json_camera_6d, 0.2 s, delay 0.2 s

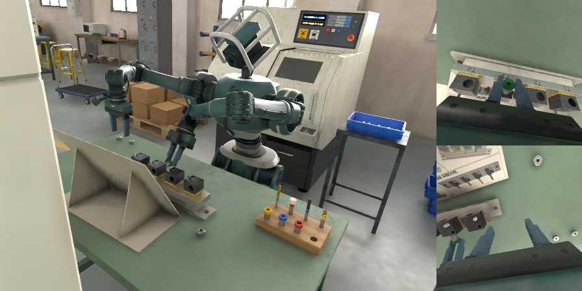R -389 -59 1170, -6 91 41, -81 -29 50, 66. L -183 64 1151, -38 92 -10, 81 28 -52, 25. Base. Camera 631, 6 -91 -41
{"right": {"position": [-0.389, -0.059, 1.170], "rotation": [-0.577, 0.305, -0.758, -0.814, -0.287, 0.504], "gripper": 0.066}, "left": {"position": [-0.183, 0.064, 1.151], "rotation": [0.450, 0.275, 0.850, 0.809, 0.278, -0.518], "gripper": 0.025}, "base": [0.000, 0.000, 0.000]}

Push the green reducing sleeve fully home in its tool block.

{"right": {"position": [-0.389, -0.058, 1.170], "rotation": [-0.577, 0.306, -0.757, -0.814, -0.287, 0.504], "gripper": 0.066}, "left": {"position": [-0.199, 0.072, 1.131], "rotation": [0.450, 0.275, 0.849, 0.808, 0.278, -0.519], "gripper": 0.013}, "base": [0.000, 0.000, 0.000]}
